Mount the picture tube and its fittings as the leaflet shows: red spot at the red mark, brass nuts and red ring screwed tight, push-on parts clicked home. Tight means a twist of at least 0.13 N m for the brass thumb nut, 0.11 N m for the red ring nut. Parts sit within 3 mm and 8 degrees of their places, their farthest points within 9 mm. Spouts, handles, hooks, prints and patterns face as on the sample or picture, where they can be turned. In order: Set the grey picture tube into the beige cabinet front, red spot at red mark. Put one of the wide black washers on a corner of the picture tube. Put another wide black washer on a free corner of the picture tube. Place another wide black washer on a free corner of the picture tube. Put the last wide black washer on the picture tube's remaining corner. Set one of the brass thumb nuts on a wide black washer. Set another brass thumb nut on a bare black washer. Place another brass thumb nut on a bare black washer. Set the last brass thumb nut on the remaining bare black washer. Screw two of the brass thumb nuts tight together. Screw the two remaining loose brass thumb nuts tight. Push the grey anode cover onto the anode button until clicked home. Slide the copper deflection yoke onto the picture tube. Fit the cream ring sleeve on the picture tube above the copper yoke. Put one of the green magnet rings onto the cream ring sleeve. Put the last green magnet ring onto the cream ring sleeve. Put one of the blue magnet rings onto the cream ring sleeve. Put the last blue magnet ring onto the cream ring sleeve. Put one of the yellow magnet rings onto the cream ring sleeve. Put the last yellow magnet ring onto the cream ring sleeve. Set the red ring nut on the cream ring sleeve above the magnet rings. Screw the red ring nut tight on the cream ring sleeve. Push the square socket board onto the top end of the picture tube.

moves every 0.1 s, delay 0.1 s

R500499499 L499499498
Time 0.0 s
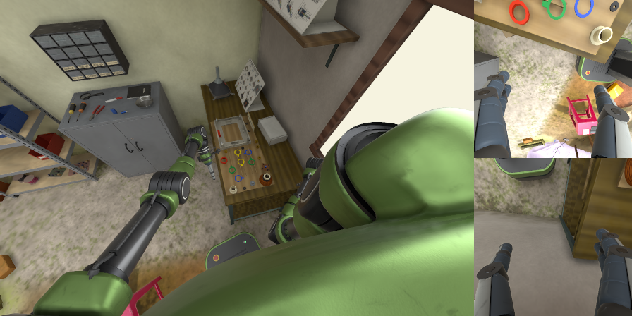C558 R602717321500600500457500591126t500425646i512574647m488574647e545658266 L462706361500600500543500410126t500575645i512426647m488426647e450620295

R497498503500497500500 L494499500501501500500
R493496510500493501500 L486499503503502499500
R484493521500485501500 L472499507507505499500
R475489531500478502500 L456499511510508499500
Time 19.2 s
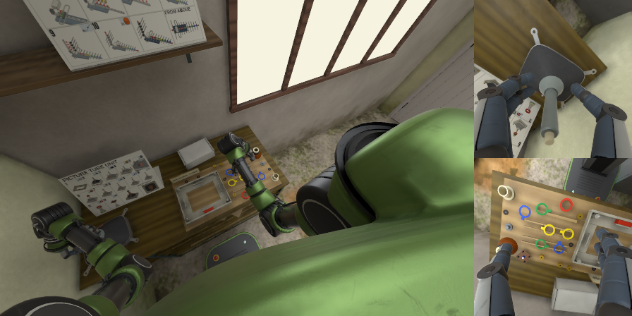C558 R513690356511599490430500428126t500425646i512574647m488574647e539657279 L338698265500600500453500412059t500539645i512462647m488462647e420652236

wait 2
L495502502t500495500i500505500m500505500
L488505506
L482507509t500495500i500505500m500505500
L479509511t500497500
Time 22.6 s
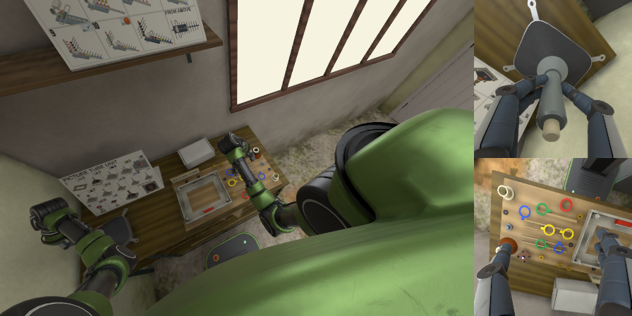C558 R513690356511599490430500428126t500425646i512574647m488574647e540657279 L325704271500600500453500412018t500519645i512485646m488483646e409647243

L503494501500503500500t500470484i500523489m500525489
L505493501500506500500t500468482i500524488m500526488
L507492502500510500500
L509491502500513501500
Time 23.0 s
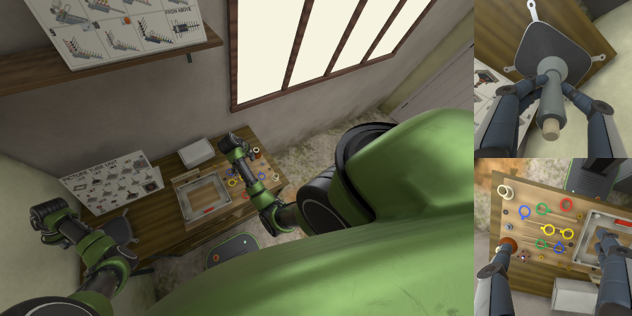C558 R513689356511599490430500428126t500425646i512574647m488574647e540657279 L327704271500600500450501413018t500518645i512485646m488483646e410647242

L512489501500517501500
L513488501500521501500
L515488502500525501500
L516488503500527501500
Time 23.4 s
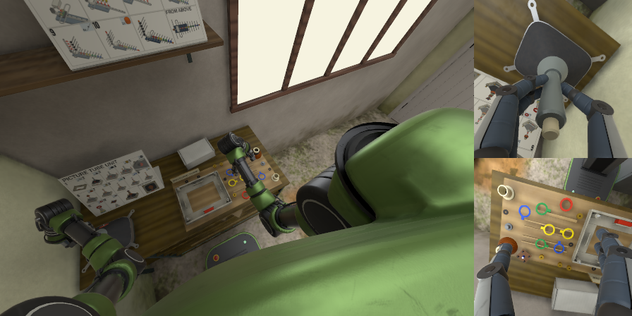C558 R514689356511599490430500428126t500425646i512574647m488574647e541657278 L331703271501600500432501427018t500518645i512485646m488483646e417650239

L518490503500529501500
L518491502500529501500
L519484502500530501500
L518483503500530501500
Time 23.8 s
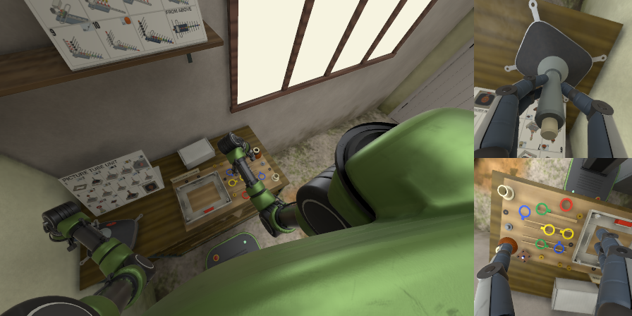C558 R514689356511599489430500428126t500425646i512574647m488574647e541657279 L336703272501600500412501452018t500518645i512485646m488482646e425654235

L518484503500530501500
L518489503500529501500
L518492502500528500500
L517492502500527500500
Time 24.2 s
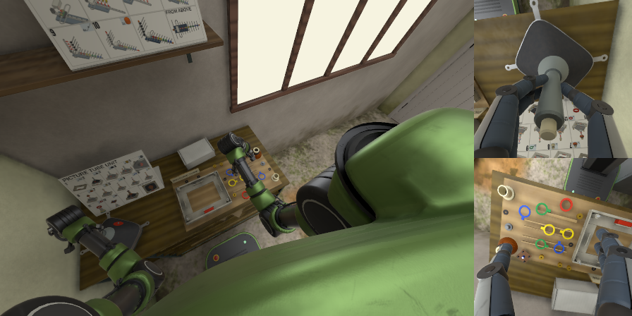C558 R513689356511599490430500428126t500425646i512574647m488574647e540657279 L341701273500600500401500483018t500518644i512485646m488482647e432656231

L515493502501524500500
L514494502501521501500
L511495501501517501500
L510496501500514501500
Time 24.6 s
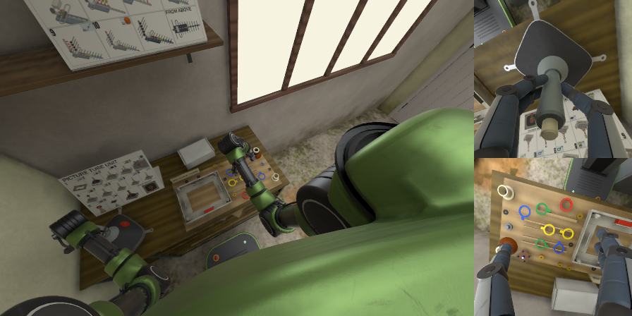C558 R513690356511599490430500428126t500425646i512574647m488574647e540657279 L345702274500600500400500508018t500518644i512485646m488482647e436657227

L507496501500510501500
L506496500500507500500
L504496500
hold
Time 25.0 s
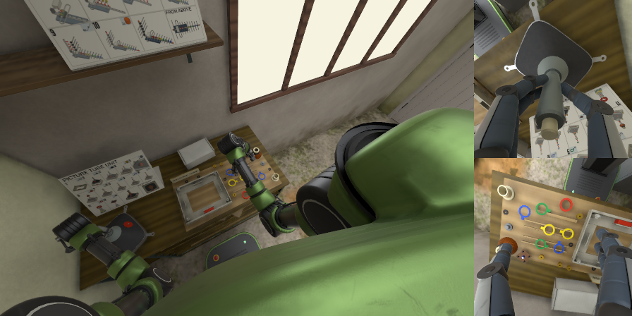C558 R513690356511599490430500428126t500425646i512574647m488574647e540657279 L346703275500600500402500518018t500518644i512485646m488482647e438657226

L503494499
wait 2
L502500499t500483493i500513495m500514495
Lt500499500i500501500m500501500
Lt500502500i500499500m500499500
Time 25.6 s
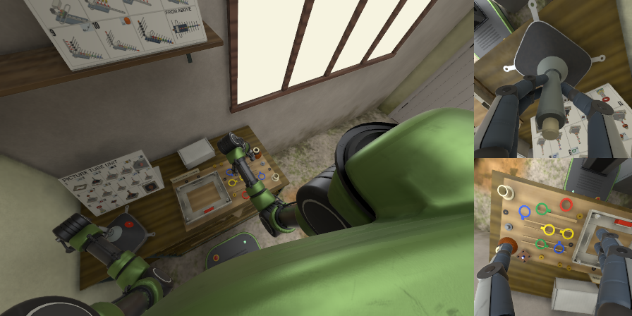C558 R513690356511599490430500428126t500425646i512574647m488574647e540657279 L346704275500600500402500518018t500518645i512484647m488482647e437657227

Lt500502500i500498500m500498500
Lt500503499i500497499m500496499
L502501499500500500500t500507500i500490500m500491500
L502500499t500514500i500483500m500487500
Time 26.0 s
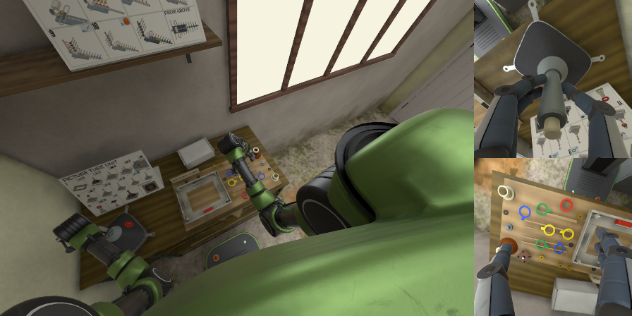C558 R513690356511599490430500428126t500425646i512574647m488574647e539657279 L345704275500600500402500518025t500522645i512481646m488479646e436657227

Lt500511500i500487500
Lt500506500
hold
hold
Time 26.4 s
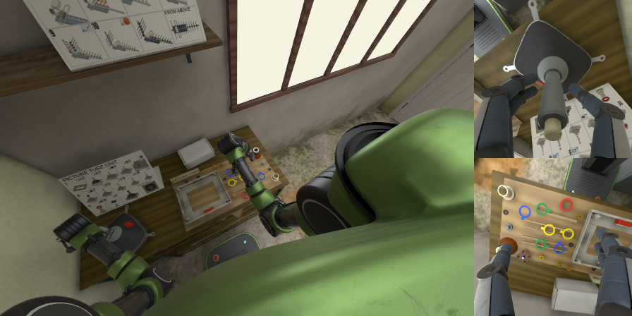C558 R513690356511599490430500428126t500425646i512574647m488574647e539657279 L346704275500600500402500518050t500534645i512467647m488467647e437657227

hold
L501499500500492500500
L501499500500484500500
L501499500500474500500
L501499499500467500500
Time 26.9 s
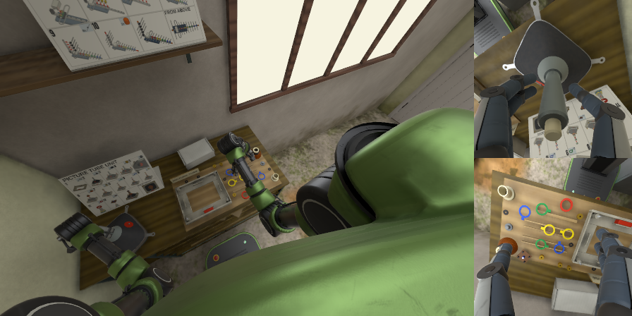C558 R513690356511599490430500428126t500425646i512574647m488574647e539657279 L346704275500600500401500511050t500534645i512467647m488467647e436657227

L500499499500463500500
L500498499500461501500
L500499499500460501500
L500499499500460500500
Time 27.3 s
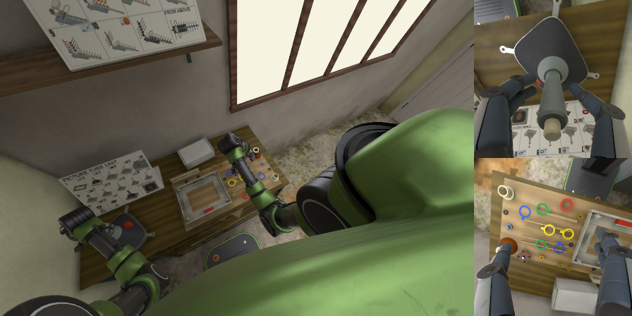C558 R513690356511599490430500428126t500425646i512574647m488574647e539657279 L346704275500600500405500468050t500534645i512467647m488467647e432656231

L500498500500466500500
L500498500500474500500
L501498499499484500500
L501499499
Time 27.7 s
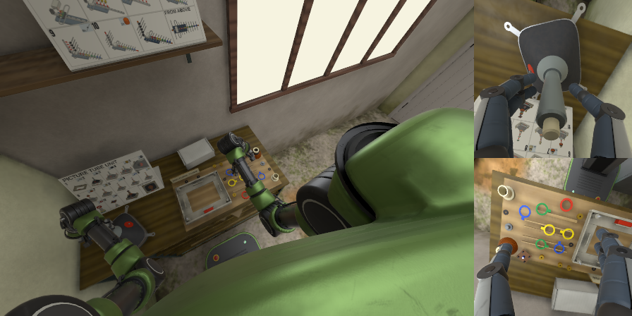C558 R513690356511599490430500428126t500425646i512574647m488574647e539657279 L346704275500600501421500439050t500534645i512467647m488467647e429655234

L501499499500497500500
hold
hold
hold
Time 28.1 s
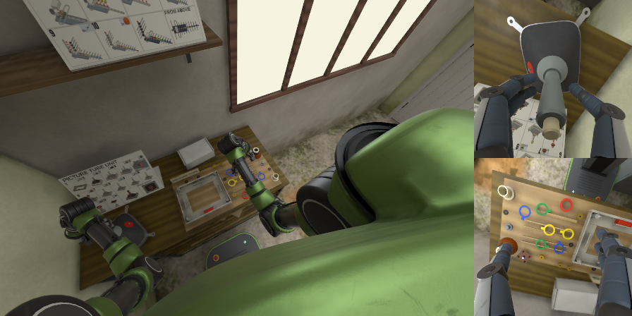C558 R513690356511599490430500428126t500425646i512574647m488574647e539657279 L346704275500600500426500433050t500534645i512467647m488467647e428655235

Lt500496500i500505500m500505500
hold
Lt500496500i500505500m500505500
Lt500496500i500505500m500505500
Lt500496500i500505500m500505500
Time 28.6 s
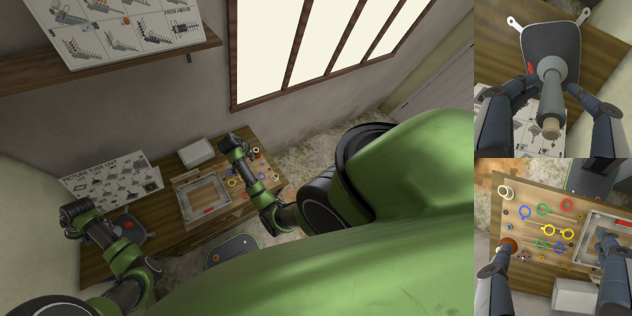C558 R513690356511599490430500428126t500425646i512574647m488574647e539657279 L346704275500600500426500433042t500530645i512471647m488471647e428655235

Lt500496500i500505500m500505500
Lt500496500i500505500m500505500
Lt500496500i500505500m500505500
Lt500496500i500505500m500505500
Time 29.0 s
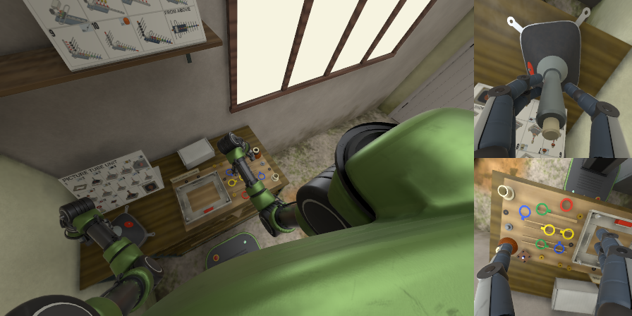C558 R513690356511599490430500428126t500425646i512574647m488574647e539657279 L346704275500600500426500433032t500526645i512477647m488477647e428655235

Lt500496500i500505500m500505500
Lt500496500i500505500m500505500
Lt500496501i500502500m500501500
Lt500500501m500502499
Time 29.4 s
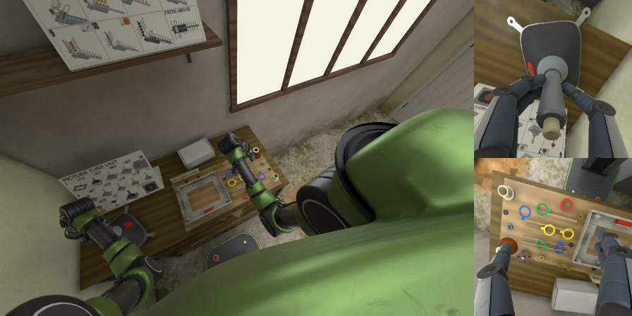C558 R513690356511599490430500428126t500425646i512574647m488574647e539657279 L346704275500600500426500433023t500521645i512482647m488481647e428655235

Lt500488495i500510496m500511496
Lt500476487i500520491m500521491
Lt500469481i500526487m500528487
Lt500470483i500525488
Lt500471484i500525489
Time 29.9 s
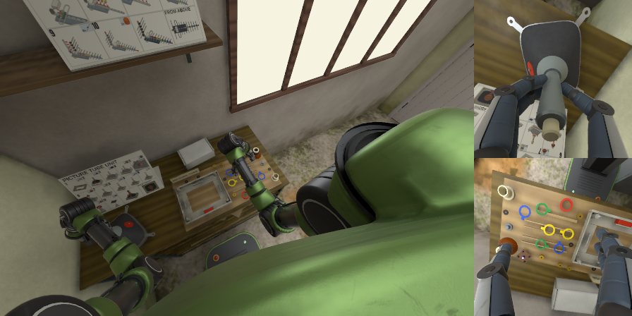C558 R513690356511599490430500428126t500425646i512574647m488574647e540657279 L346704275500600500426500433018t500518644i512484646m488483646e428655235

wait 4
L501497499
hold
hold
L501495499
L501492499
L501488499
L502483500
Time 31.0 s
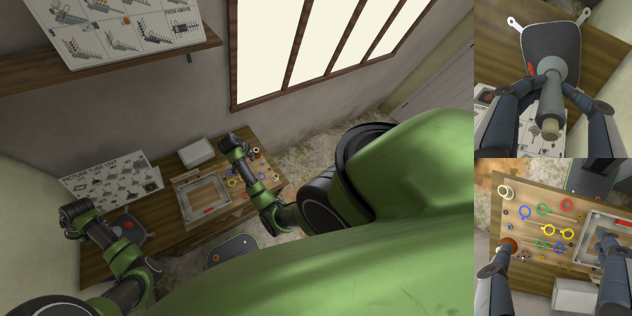C558 R513690356511599490430500428126t500425646i512574647m488574647e540657279 L346704274501600500426501433018t500518644i512484646m488483646e428655234

L503476500
L504467502500501501500
L509461504500504501500
L514450507500507501500
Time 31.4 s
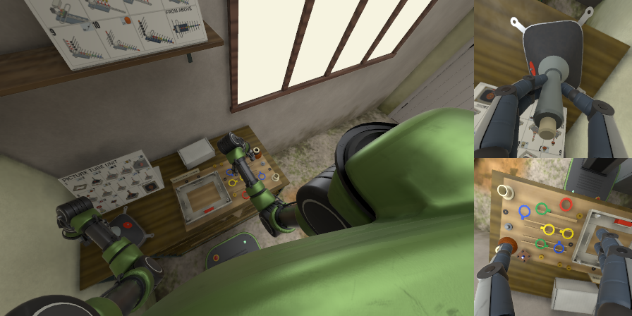C558 R513689356511599490430500428126t500425646i512574647m488574647e541657279 L347700274501600500426501433018t500518644i512484646m488483647e430655234

L521448511500511501500
L527448514500514500500
L534452517500518500500
L540455521500522500500
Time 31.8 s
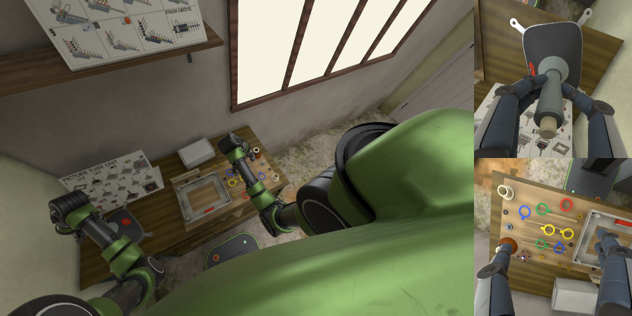C558 R513690356511599489430500428126t500425646i512574647m488574647e540657279 L353686278500600500418500443018t500518644i512484646m488483647e432655234

L546458524500525500500
L551461527500528500500
L554464529501529500500
L556468530501531500500
